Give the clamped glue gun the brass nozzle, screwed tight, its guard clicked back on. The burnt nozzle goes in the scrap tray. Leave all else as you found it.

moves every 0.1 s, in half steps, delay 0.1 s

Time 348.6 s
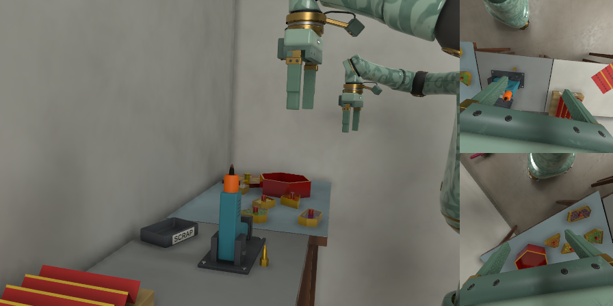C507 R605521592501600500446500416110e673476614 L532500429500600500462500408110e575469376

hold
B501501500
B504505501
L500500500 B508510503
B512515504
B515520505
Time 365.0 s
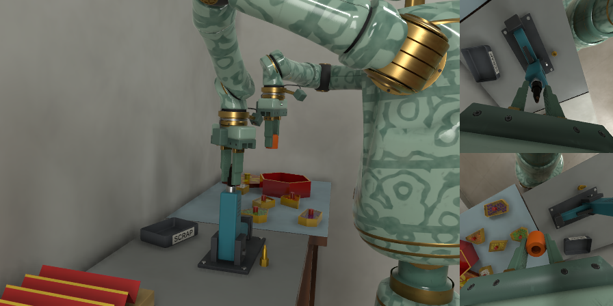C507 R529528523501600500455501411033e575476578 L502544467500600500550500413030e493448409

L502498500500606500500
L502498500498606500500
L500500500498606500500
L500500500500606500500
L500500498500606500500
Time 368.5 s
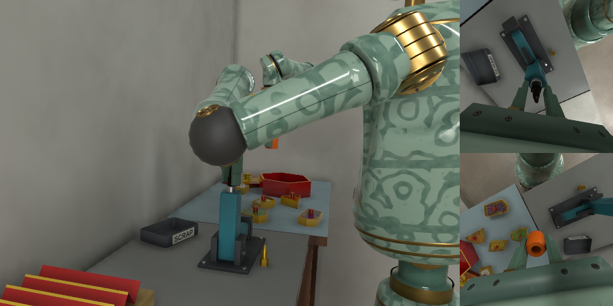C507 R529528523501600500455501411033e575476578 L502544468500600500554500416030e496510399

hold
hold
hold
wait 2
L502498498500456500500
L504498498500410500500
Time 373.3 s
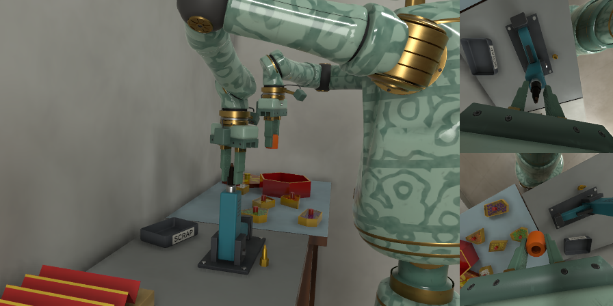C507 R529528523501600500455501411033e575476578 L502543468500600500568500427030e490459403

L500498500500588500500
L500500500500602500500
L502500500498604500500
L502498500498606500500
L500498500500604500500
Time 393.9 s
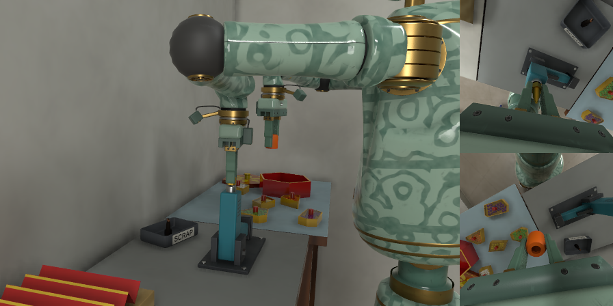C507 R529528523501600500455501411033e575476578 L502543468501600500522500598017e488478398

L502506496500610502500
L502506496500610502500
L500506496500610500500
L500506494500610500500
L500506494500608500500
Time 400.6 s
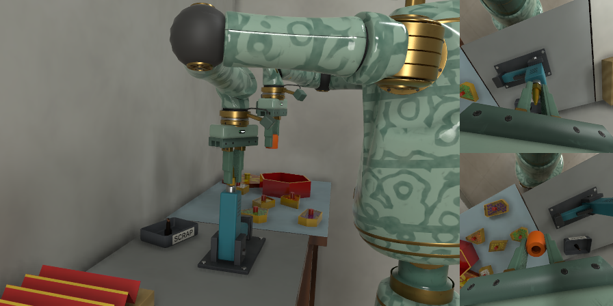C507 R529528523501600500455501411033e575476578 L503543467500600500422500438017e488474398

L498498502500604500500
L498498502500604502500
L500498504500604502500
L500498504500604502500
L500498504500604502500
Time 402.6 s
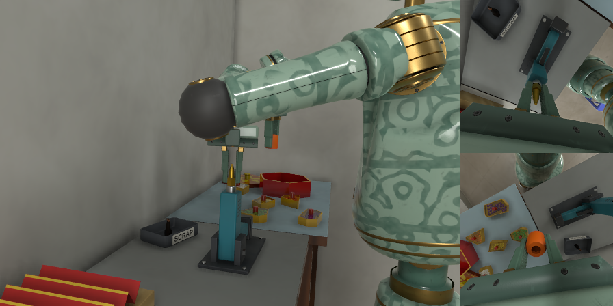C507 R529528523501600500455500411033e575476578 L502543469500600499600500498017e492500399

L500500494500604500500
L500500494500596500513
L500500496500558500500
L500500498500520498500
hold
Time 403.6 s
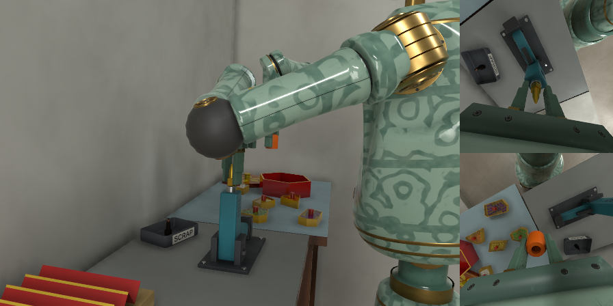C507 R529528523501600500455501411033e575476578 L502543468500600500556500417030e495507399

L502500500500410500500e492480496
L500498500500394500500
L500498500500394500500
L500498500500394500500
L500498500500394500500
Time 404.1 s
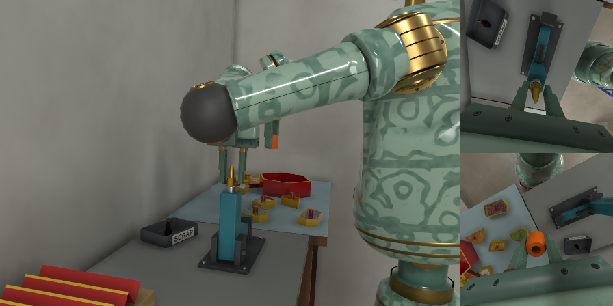C507 R529528523501600500455501411033e575476578 L502543468500600500597500476030e492501398

L500498500500394500500e494480498
L502498500500394500500
L502500500500394500500
L500498500500396502500
L500498500500394500500
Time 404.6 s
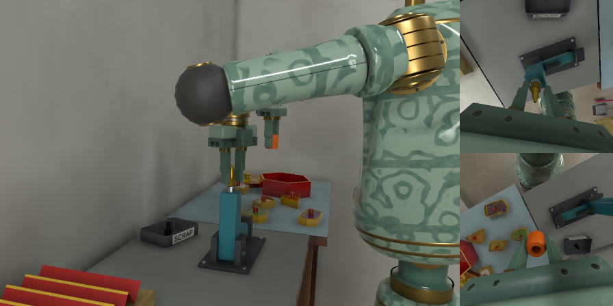C507 R529528523501600500455501411033e575476578 L502543468500600500565500576030e490494398

L502498500500394500500
L502498500500394500500
L502498500500396500500
L502500500500396500500e496482500
L500500500500394500500
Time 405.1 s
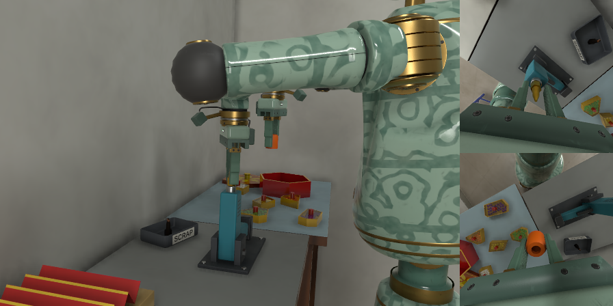C507 R529528523501600500455501411033e575476578 L502543468500600500481500598030e489487398

L500498500500394500500
L500498500500394500500
L502498500500394500500
L502498500500394500500
L502500500500394500500
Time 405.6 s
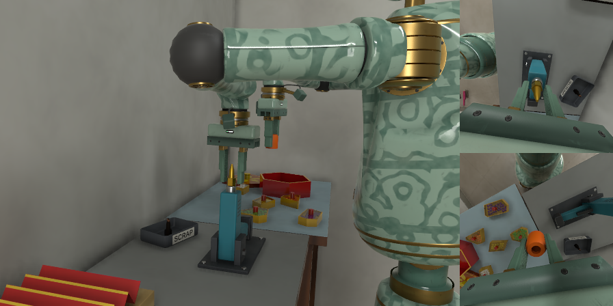C507 R529528523501600500455501411033e575476578 L502543468500600500404500527030e488480398

L502500500500394500500e500484504
L500498500500394500500
L500498498500394500500
L502498498502396500500
L502498500502394500500
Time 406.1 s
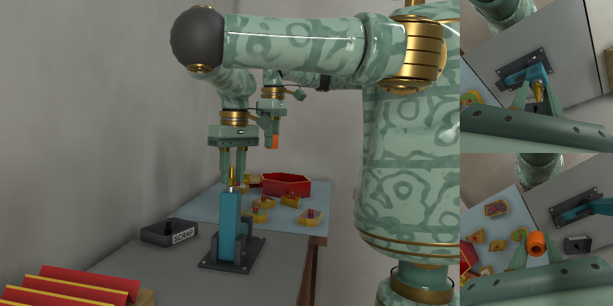C507 R529528523501600500455501411033e575476578 L502543468500600500426500433030e488474400

L502498500500394500500
L500500500500394500500
L500500500500394500500
L502498500502396500500
L502498500502400500500
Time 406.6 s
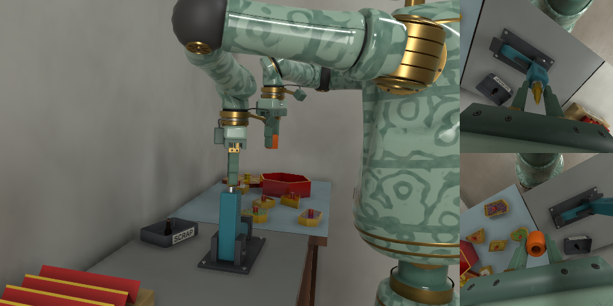C507 R529528523501600500455501411033e575476578 L503543468500600499507500400030e488467401

L502498500500406500500
L500498500500436500500e506462512
L500498500500474500500
hold
L502500500500500500470
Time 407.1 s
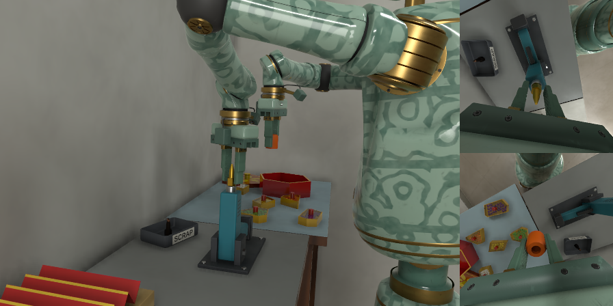C507 R529528523501600500455501411033e575476578 L503543468500600500568500426030e489459404

hold
hold
L500500500
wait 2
L500500500500546500500
L500500498500592500500
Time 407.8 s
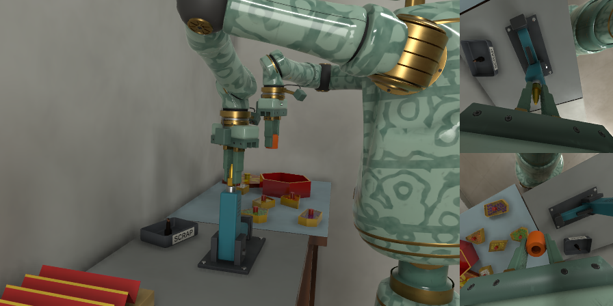C507 R529528523501600500455501411033e575476578 L503543468500600500568500426017e489460404

L500500498500606500500
L500500498500608500500
L498500498500610500500
L498500500500610500500
L498500500500608500500
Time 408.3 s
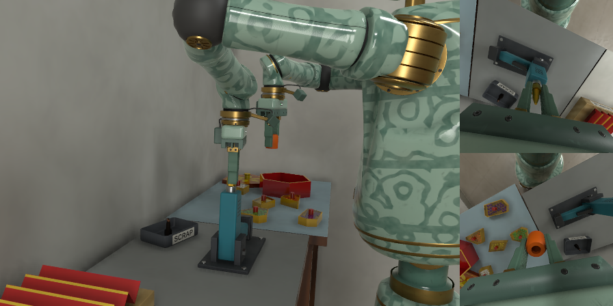C507 R529528523501600500455501411033e575476578 L503543468500600500490500401017e489466401

L498500500500608500500
L498500502500608502500
L498500502500610502500
L498500502498610502500
L498500504500610502500
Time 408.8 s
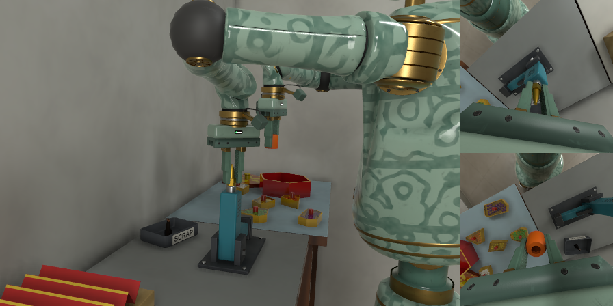C507 R529528523501600500455501411033e575476578 L502543467500600500406500466017e488473398

L498500504500610502500
L500500504500608502500
L500500504500608502500
L500500504500610502500
L502500504500610502500
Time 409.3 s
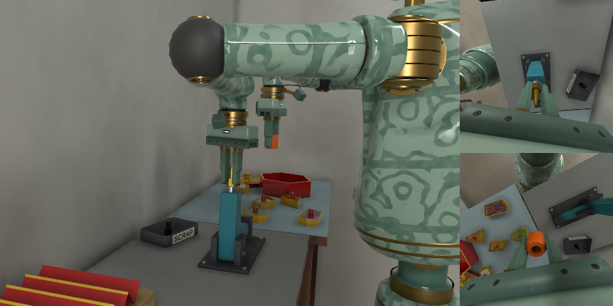C507 R529528523501600500455501411033e575476578 L501543467501600500422500563017e488479397

L502500504500608502500
L502500504500608500500
L504500502500610500500
L504500502502610500500
L504500500500610500500e504532498
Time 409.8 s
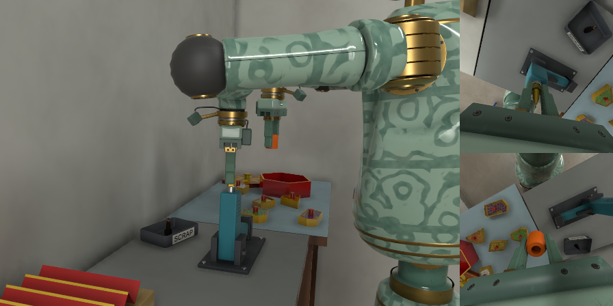C507 R529528523501600500455501411033e575476578 L501543468500600500513500599017e489485398

L504500500500608500500
L504500500500608500500
L504500498500610500500
L504500498500610500500
L504500496500608500500
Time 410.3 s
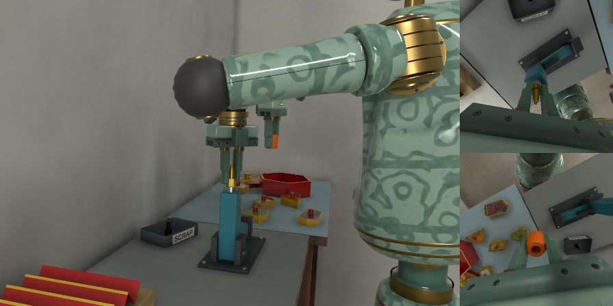C507 R529528523501600500455501411033e575476578 L502543469500600500592500540017e490492398

L502500496500604500500
L502500496500586500500
L500500496500562500500
L500500496500536500500
hold
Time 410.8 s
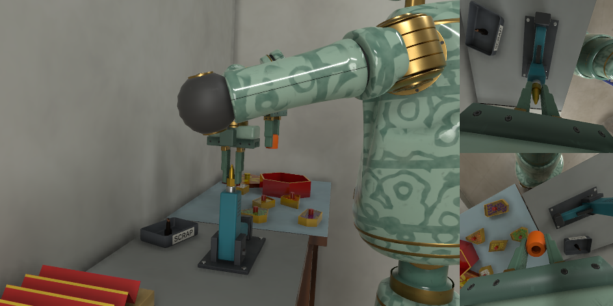C507 R529528523501600500455501411033e575476578 L502543468500600500592500461019e491498398

hold
L500500498500500500521
L500496498500496500500
L500474498
R500500496 L500448498500500500540
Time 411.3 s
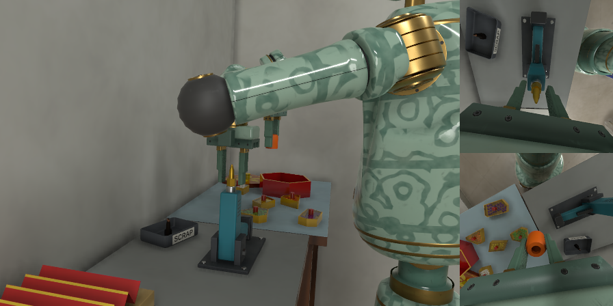C507 R529528523501600500455501411033e575476578 L502543468500600500591500458040e491498398

R490500480 L492434488500500500540
R479500460 L483436470500500500540
R469500439 L465458441500498500500
R461502425e441504445 L452482417
R458502417e437506435 L446494407500498498500
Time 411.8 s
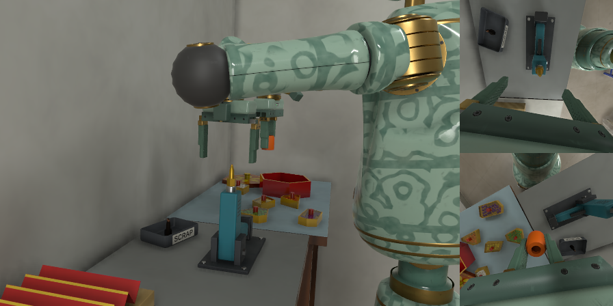C507 R525528515501600500455501411033e568475572 L498529461499600500591501458110e490487391

R458502415e441502431 L446496407500496500500
R458502415e445502427 L446496409
R458502415 L446494411498496500500
R458502415 L448494411498496500500
R458502417 L452496417500496500500e535510449
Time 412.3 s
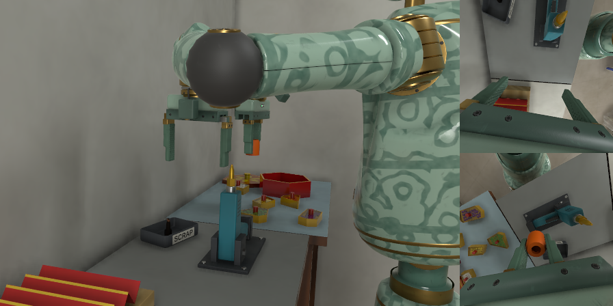C507 R513529493501600501455501411033e552475552 L483528436500600500592500461110e499486368

R460502421 L461496433e529530469
R461502427 L473498451e518534486
R469502441 L486500476e508520496
R479502460 L496500494e502508500
R490498482
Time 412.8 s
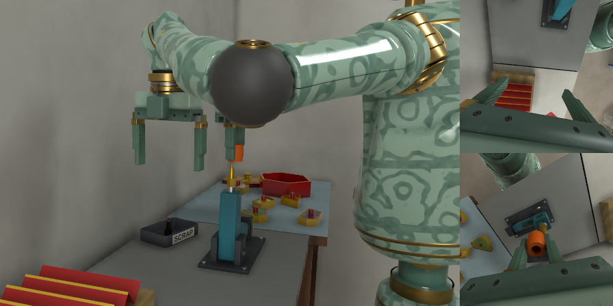C507 R503530474502600501455501411033e544476530 L474527421500600500593500463110e505492359

R498498494
hold
hold
hold
R502518502
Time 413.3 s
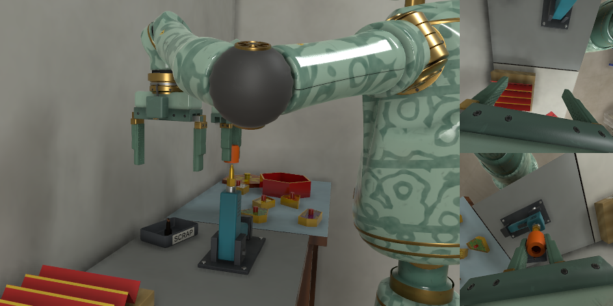C507 R501530470501600500455501411033e543476527 L473527421500600500593500463110e505492359

R502536502
R500544500
R500544500
R502544500
R502540500
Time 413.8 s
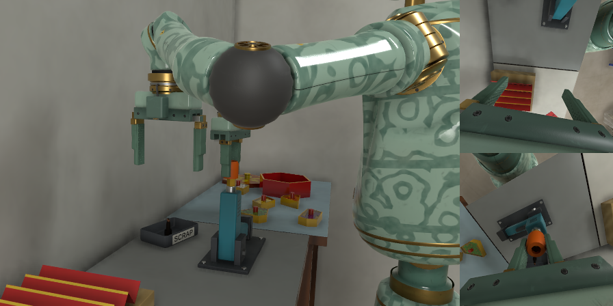C507 R501540470501600500455501411033e544482527 L473527421500600500593500463110e505492359

R502550500
R502560500
R494502500500500500500
hold
hold
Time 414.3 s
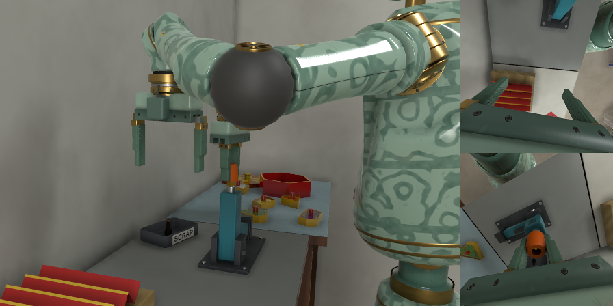C507 R500541469501600498455499411033e544484528 L473527421500600500593500463110e505492359

hold
hold
R500496498502500500500
R504494498
R504494498502500500500
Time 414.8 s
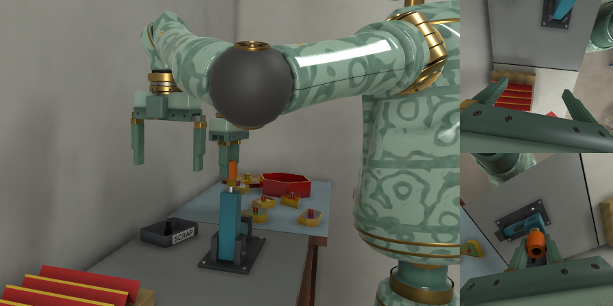C507 R500540469501600499455500411033e544483527 L473527421500600500593500463110e505492359

hold
hold
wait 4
R502500502
hold
R502498500
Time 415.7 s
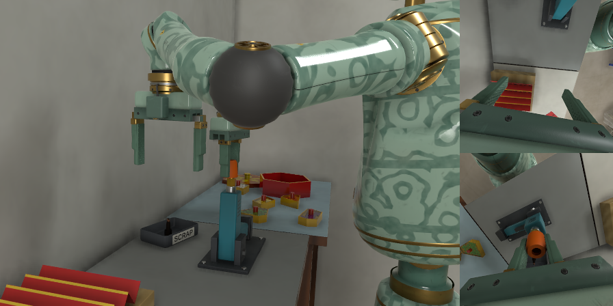C507 R500539470501600500455500411033e544482527 L473527421500600500593500463110e505492359

hold
hold
R502500500502500506500
R504500500504500510500
R504498500506500510500
R504498500506500510500
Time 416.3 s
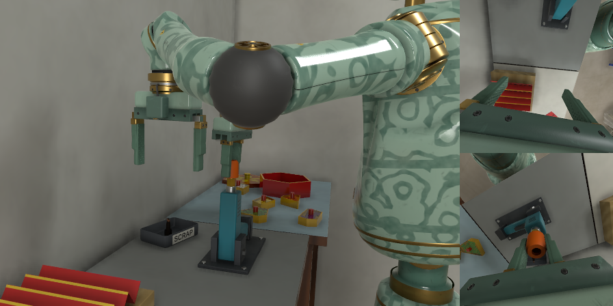C507 R501539470496600502455500411033e544481528 L473527421500600500593500463110e505492359

hold
hold
hold
hold
hold
R502514500
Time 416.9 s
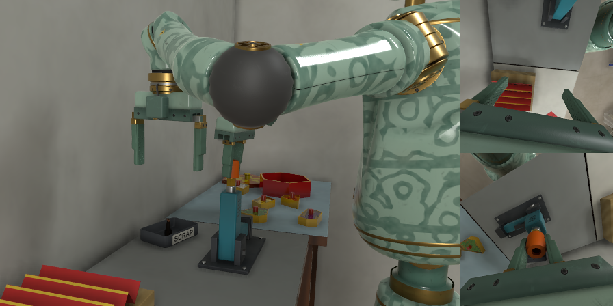C507 R501539470492600504455500411033e544481529 L473527421500600500593500463110e505492359

R500530500
R500532500
R500530500
R502528500
R502526500
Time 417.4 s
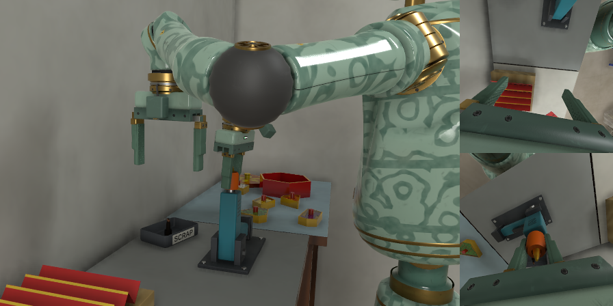C507 R501546470493600504455500411033e544485528 L473527421500600500593500463110e505492359

R500526500
R502536500
R502538500
hold
hold
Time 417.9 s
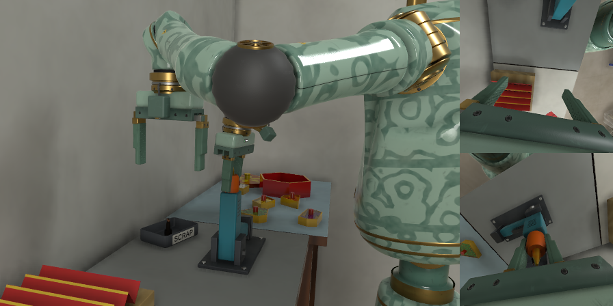C507 R501548469492600504455500411033e544486527 L474527421500600500593500463110e505492359

hold
R502528500
R502516500
R502506500
R502500500
R502498500
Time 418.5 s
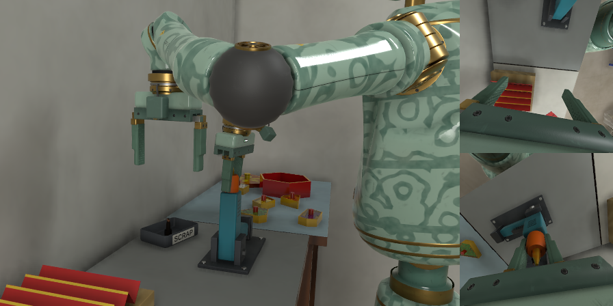C507 R501548469492600504455500411033e544486528 L473527421500600500593500463110e505492359

hold
hold
R502498500500500500528
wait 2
R500498500
R500484500
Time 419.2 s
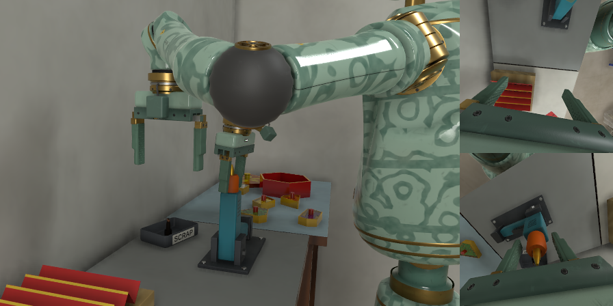C507 R501547470492600504455500411061e544485528 L473527421500600500593500463110e505492359

R500460500
R504436504
R506422510
R517432530498500498540e507460536
R535460565496500494540e519480570
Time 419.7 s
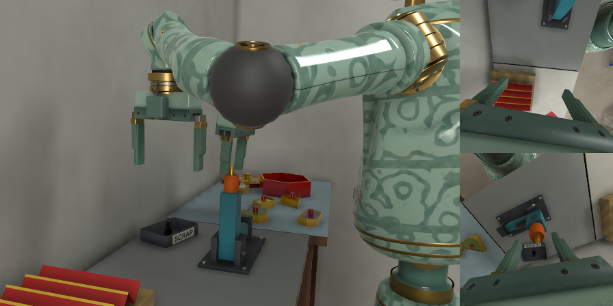C507 R501535470492600504455500411061e544477530 L473527421500600500593500463110e505492359

R548482589496500490529e530492593
R550490595496500490500e538494595
R544492581498500492500e538496581
R535492561498500494500
R521496538
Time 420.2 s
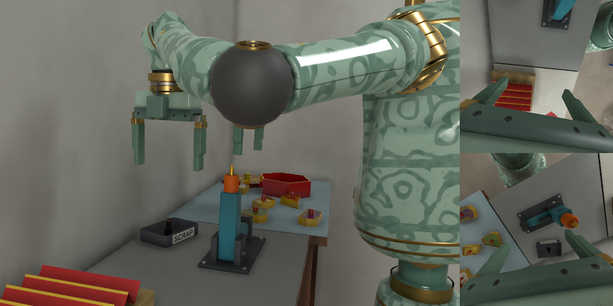C507 R512528491498600500455499411110e552474552 L473527421500600500593500463110e505492359

R510498516500500496500
hold
hold
hold
hold
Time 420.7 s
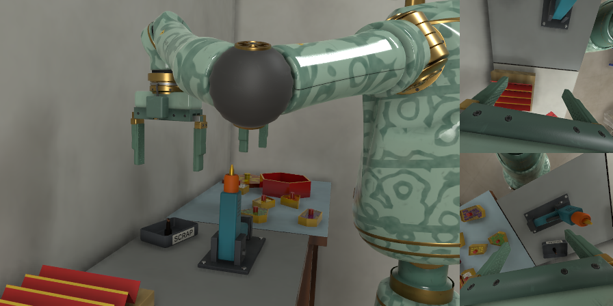C507 R515527496500600500455500411110e555473556 L473527421500600500593500463110e505492359

hold
hold
hold
hold
hold
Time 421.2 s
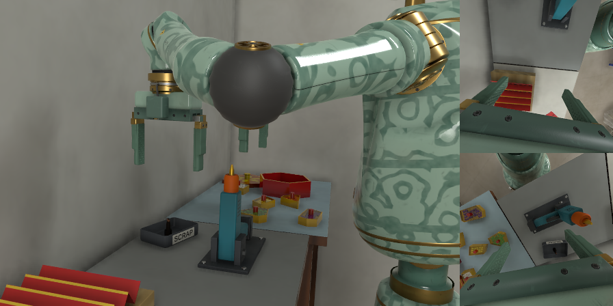C507 R515527496500600500455500411110e555473556 L473527421500600500593500463110e505492359

hold
hold
hold
hold
hold
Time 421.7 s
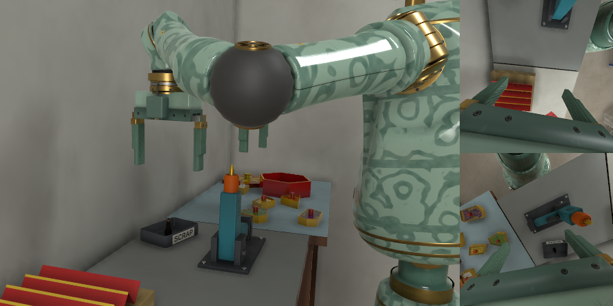C507 R515527496500600500455500411110e555473556 L473527421500600500593500463110e505492359

done
